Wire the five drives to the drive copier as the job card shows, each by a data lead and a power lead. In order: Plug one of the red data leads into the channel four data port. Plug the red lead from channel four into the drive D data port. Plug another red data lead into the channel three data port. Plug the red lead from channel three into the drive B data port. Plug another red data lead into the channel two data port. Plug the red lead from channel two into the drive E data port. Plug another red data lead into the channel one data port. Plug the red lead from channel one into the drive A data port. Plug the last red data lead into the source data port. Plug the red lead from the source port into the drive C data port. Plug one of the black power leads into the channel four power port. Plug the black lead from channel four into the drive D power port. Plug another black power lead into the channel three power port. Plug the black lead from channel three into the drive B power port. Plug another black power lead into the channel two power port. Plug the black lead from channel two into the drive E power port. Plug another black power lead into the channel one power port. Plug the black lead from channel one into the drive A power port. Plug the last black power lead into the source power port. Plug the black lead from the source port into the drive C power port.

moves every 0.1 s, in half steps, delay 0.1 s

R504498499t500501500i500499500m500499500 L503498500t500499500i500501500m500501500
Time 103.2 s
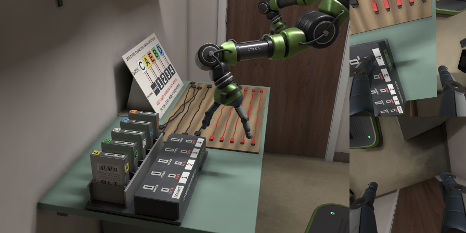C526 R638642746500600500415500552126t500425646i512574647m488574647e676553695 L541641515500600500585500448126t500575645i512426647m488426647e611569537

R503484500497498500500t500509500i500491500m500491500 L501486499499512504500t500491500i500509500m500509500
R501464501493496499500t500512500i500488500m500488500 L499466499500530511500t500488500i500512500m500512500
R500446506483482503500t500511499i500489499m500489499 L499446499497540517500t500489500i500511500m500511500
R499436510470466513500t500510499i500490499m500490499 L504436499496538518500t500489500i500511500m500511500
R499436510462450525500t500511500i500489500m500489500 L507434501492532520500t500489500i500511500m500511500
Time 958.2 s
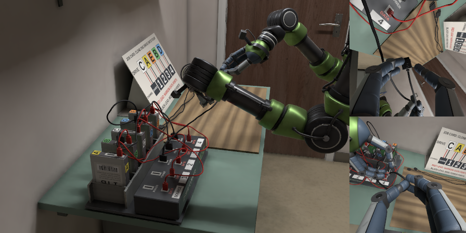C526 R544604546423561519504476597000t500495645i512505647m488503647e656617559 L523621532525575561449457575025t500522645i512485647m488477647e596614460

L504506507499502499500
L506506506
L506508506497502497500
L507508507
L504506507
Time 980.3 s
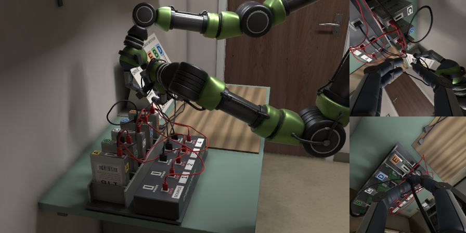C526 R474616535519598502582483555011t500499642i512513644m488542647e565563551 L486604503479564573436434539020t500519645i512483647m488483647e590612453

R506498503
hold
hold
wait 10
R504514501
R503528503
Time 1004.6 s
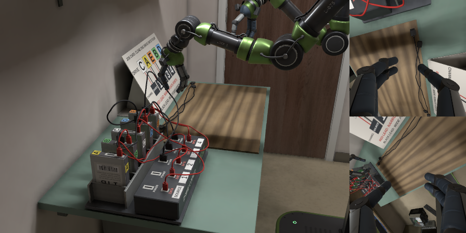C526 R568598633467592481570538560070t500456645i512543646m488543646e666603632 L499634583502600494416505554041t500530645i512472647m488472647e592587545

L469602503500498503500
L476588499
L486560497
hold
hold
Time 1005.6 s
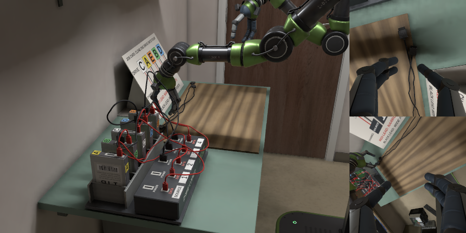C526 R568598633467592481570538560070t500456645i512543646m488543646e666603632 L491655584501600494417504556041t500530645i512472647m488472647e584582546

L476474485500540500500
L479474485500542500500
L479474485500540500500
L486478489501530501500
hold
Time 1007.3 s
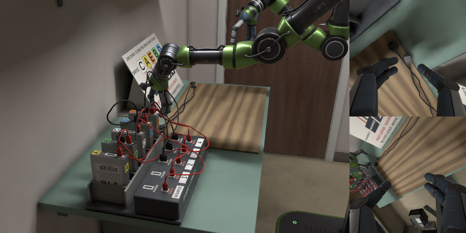C526 R568605633467592481570538560070t500456645i512543646m488543646e667609632 L485656581499600495440503580041t500530645i512472647m488472647e578584544

hold
L503502500
hold
hold
hold
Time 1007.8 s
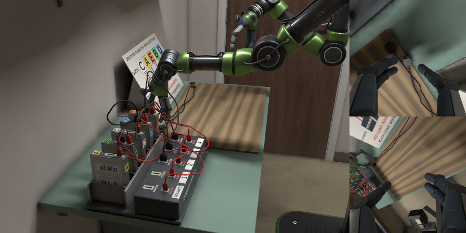C526 R568609633467592481570538560070t500456645i512543646m488543646e666614632 L485660581499600495440503580041t500530645i512472647m488472647e578589544

R501500499
Lt500493500i500514500m500507500
Li500516501
Lt500494500i500517500
Li500511499
hold
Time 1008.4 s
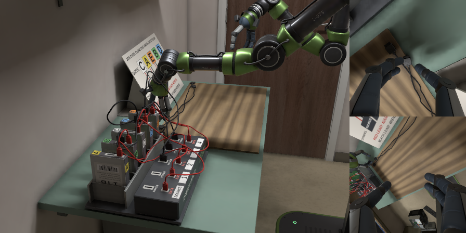C526 R568609633467592481570538560070t500456645i512543646m488543646e666614632 L485660581499600495440503580023t500523645i512488647m488478647e578588544

hold
hold
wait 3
L506516500499502499500
L507534501
L507544501
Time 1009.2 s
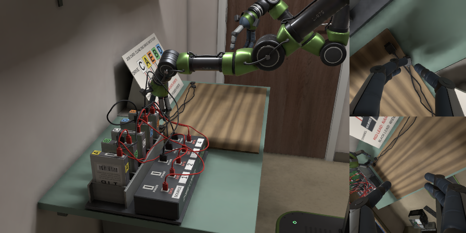C526 R568609633467592481570538560070t500456645i512543646m488543646e666614632 L485662581499600494440504580020t500522645i512492646m488478647e578588545

L506542500
L503530500
L503520500
L503514500
L503510497
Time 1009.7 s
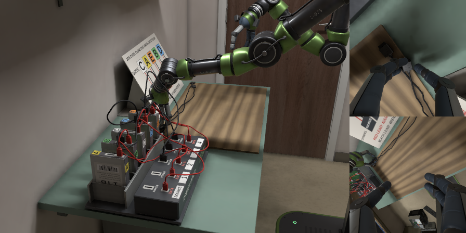C526 R568609633467592481570538560070t500456645i512543646m488543646e666614632 L486669582499600494440504580020t500522645i512492646m488478647e576586546

L504508499
Li500500501
Li500499502
Li500498503
Li500498503
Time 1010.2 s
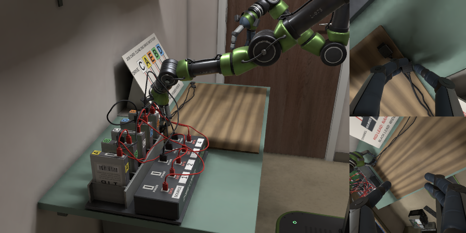C526 R568609633467592481570538560070t500456645i512543646m488543646e666614632 L486669581499600494440504580020t500522645i512493646m488479647e575585546

Li500497503
Li500496503
hold
R499500501 Li500495502
Li500494501
L507508498i500494500
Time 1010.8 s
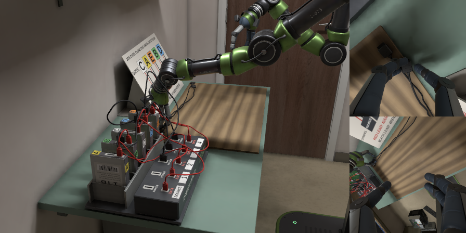C526 R568609633467592481570538560070t500456645i512543646m488543646e666614632 L485669582499600494440504580020t500522645i512492647m488479647e575585546

Li500494500
R501498499 Li500495500
Li500497501
Li500501501
Li500505501
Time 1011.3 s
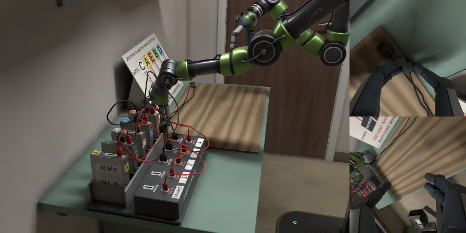C526 R568609633467592481570538560070t500456645i512543646m488543646e666614632 L485670581499600494440504580022t500522645i512488646m488479646e575585546

Li500509501
Li500509500
Li500503499
Li500498498
Li500494497
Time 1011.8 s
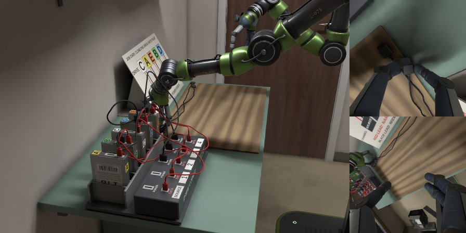C526 R568609633467592481570538560070t500456645i512543646m488543646e666614633 L485670581499600494440504580018t500522645i512495646m488479646e575585546

Lt500495500i500495499m500504501
Lt500493500i500497501
Li500500501
Lt500497500i500501501m500504500
hold
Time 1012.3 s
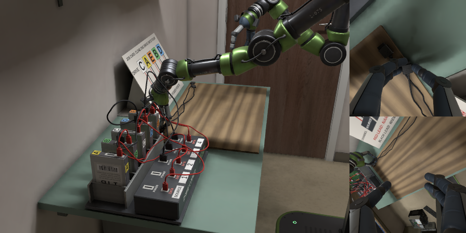C526 R568609633467592481570538560070t500456645i512543646m488543646e666614633 L486669581499600494440505580014t500516645i512491646m488480647e575585546

hold
hold
Lt500499500
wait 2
L504498501t500499500
L504492501
L504488501
L504482501m500506499
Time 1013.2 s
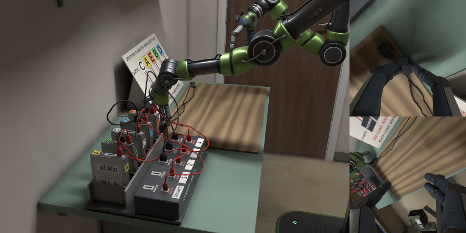C526 R568609633467592481570538560070t500456645i512543646m488543646e666614633 L486669581499600494440505580012t500515646i512492647m488481647e575585546

L504472499m500506499
L504468499t500501500m500502500
L504472499m500499500
hold
Lm500498500
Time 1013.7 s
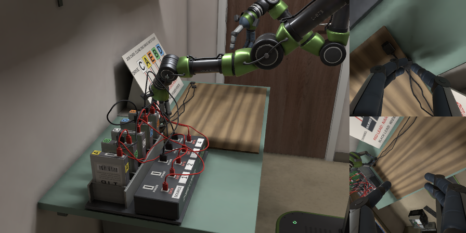C526 R568609633467592481570538560070t500456645i512543646m488543646e666614633 L486665582499600494440504580010t500516646i512492647m488486646e577588545

hold
L501498499
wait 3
R504500499
hold
hold
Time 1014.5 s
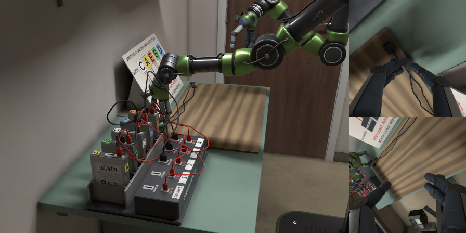C526 R568609633467592481570538560070t500456645i512543646m488543646e666614632 L486664581499600494440504580011t500516646i512492647m488484646e577588545

hold
Lt500506500m500493500
hold
Lt500505500
hold
hold
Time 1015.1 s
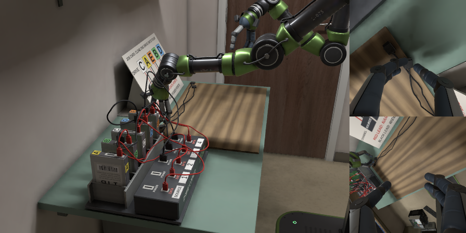C526 R568609633467592481570538560070t500456645i512543646m488543646e666614632 L486664581499600494440504580020t500522646i512492647m488478647e577588545

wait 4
L503504503500504500500
L504510504500508500500
L506516508500510500500
L506516508500510500500
L504514507
L503512503
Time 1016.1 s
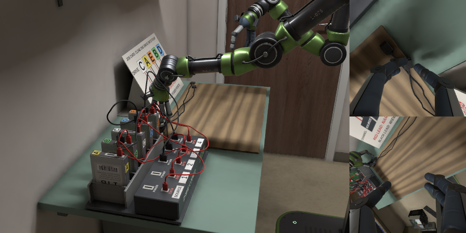C526 R568609633467592481570538560070t500456645i512543646m488543646e666614632 L486667583499600494445505583021t500522646i512492647m488477647e576586546

L503512500
L503510500
L503510500
L504512499i500499501
L504512499i500498502
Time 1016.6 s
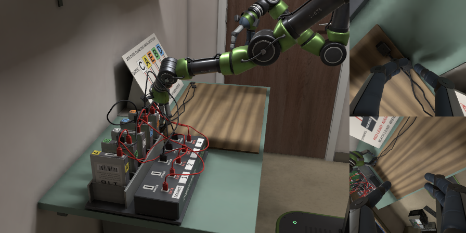C526 R568609633467592481570538560070t500456645i512543646m488543646e666614632 L486669583499600494445504584020t500522646i512494645m488477647e574584546

L504510499500500500500i500495504
L507508498i500491505
Li500486506
Li500482507
Li500478506
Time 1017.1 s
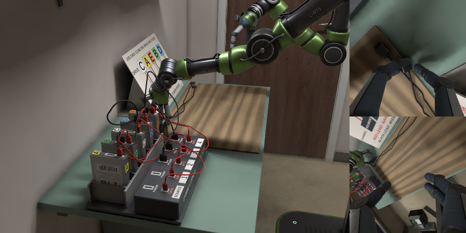C526 R568609633467592481570538560070t500456645i512543646m488543646e666614632 L485669583498600494445504584019t500522646i512496646m488477647e574584546

Li500475506
L513504496i500474505
L511502494i500474505
L513500493i500475505
L508498494i500488503
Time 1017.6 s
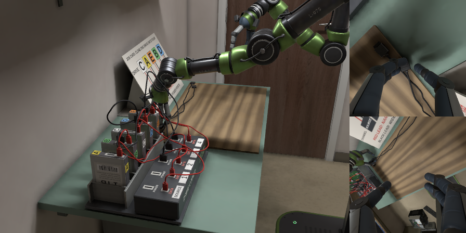C526 R568609633467592481570538560070t500456645i512543646m488543646e666614632 L485668584498600494445504584025t500522646i512484648m488477647e574584546

L501486499i500513498
L503486500i500519496
L503486500i500517496
L503484500i500509497
L503484500
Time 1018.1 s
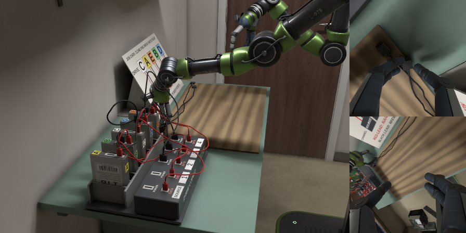C526 R568609633467592481570538560070t500456645i512543646m488543646e666614632 L486667583499600494445504584022t500522646i512489648m488477647e576586546

L503486500i500502499
hold
hold
hold
hold
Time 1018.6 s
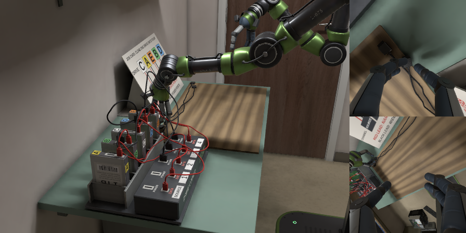C526 R568609633467592481570538560070t500456645i512543646m488543646e666614632 L486666583499600494445504584021t500522646i512491646m488477647e576586546

Li500483500
Li500481501
Li500480501
Li500478500
Li500480499
hold
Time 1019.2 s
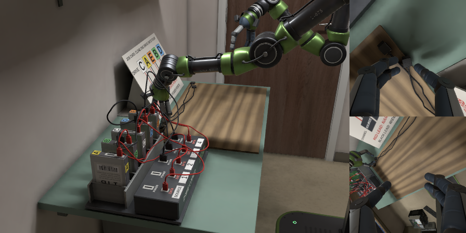C526 R568609633467592481570538560070t500456645i512543646m488543646e666614632 L486666583499600494445504584032t500522646i512469647m488477647e576586546

hold
hold
hold
Li500484500
hold
Li500478497
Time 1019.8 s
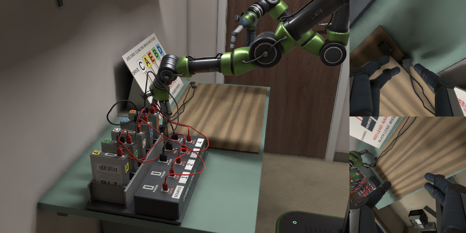C526 R568609633467592481570538560070t500456645i512543646m488543646e666614632 L486666583499600494445504584041t500522646i512451647m488477647e576586546

Li500481496
Li500484496
Li500488497
Li500490497
Li500491497
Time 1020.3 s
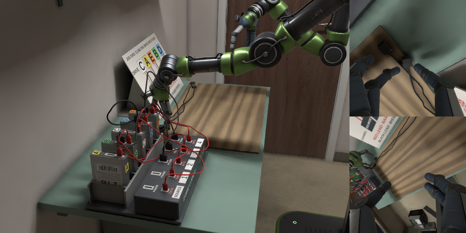C526 R568609633467592481570538560070t500456645i512543646m488543646e666614632 L486666583499600494445504584055t500522646i512423643m488477647e576586546

Li500491497
Li500492497
Li500493497
hold
hold
L497500494499498501500
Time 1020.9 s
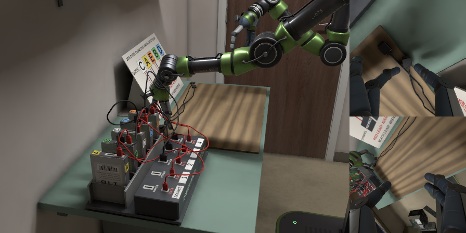C526 R568609633467592481570538560070t500456645i512543646m488543646e666614632 L486666583499600494445504584063t500522646i512407637m488477647e576586546

L493502490496496501500
L488502486493496502500
L488504486492496503500
L487504487492494503500
L489504489492494503500
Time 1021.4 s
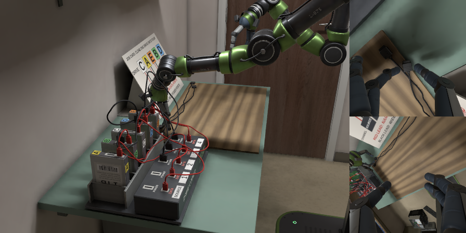C526 R568609633467592481570538560070t500456645i512543646m488543646e666614632 L484666581498600490443507582063t500522646i512407637m488477647e574584546

L491506492
L496508496
L500510497
L503512497
L504512499
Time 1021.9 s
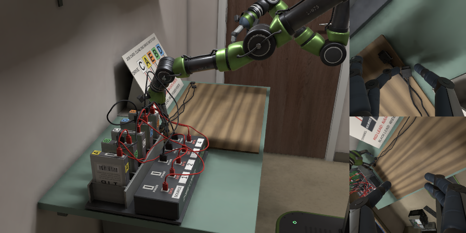C526 R568609633467592481570538560070t500456645i512543646m488543646e666614632 L482669580498599487441509580063t500522646i512407637m488477647e571580547

L504510499
L509506503
L510502507
L513502510
L516500513
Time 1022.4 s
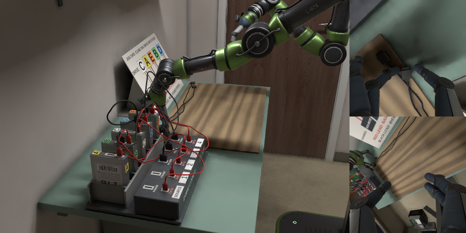C526 R568609633467592481570538560070t500456645i512543646m488543646e666614632 L483670580497599487441509581063t500522646i512407637m488477646e570579548

L519500512m500501501
L517500511m500502501
L514502508
L510502504
hold
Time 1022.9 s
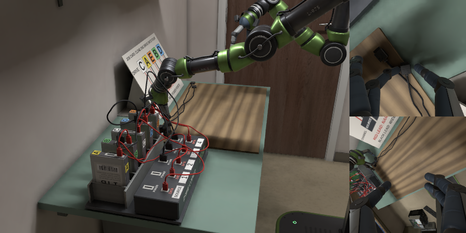C526 R568609633467592481570538560070t500456645i512543646m488543646e666614632 L484670582497599487442509581063t500522646i512407637m488477647e573582549

Lm500502499
Lm500501499
Lm500501498
hold
hold
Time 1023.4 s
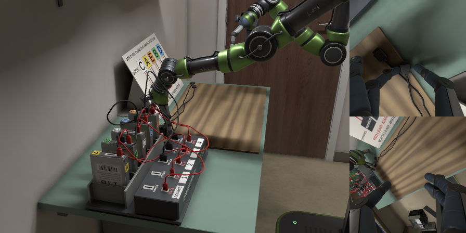C526 R568609633467592481570538560070t500456645i512543646m488543646e666614632 L485670583497599487442509581063t500522646i512407637m488478645e573582549

Lm500500501
Lm500500502
Lm500499503
Lm500499504
Lm500498503
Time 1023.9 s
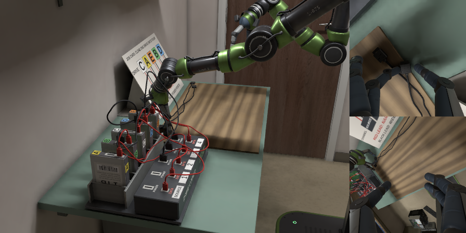C526 R568609633467592481570538560070t500456645i512543646m488543646e666614632 L485670583497599487441509581063t500522646i512407637m488478648e573582549

hold
Lm500497500
Lm500497498
L507506498m500496496
L508506497m500496496
